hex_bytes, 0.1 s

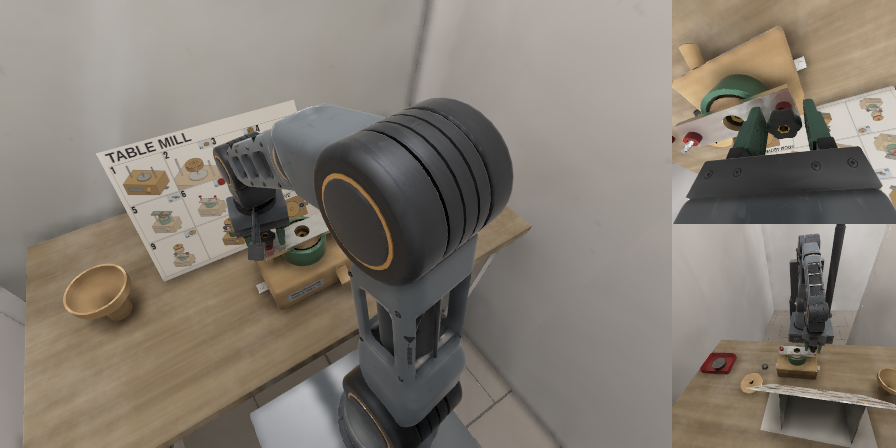R -136 501 390, 0 100 0, -94 0 -33, 45. Base. Camera 662, 0 76 65, 100 0 0

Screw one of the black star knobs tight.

800800800800800800F12800800800
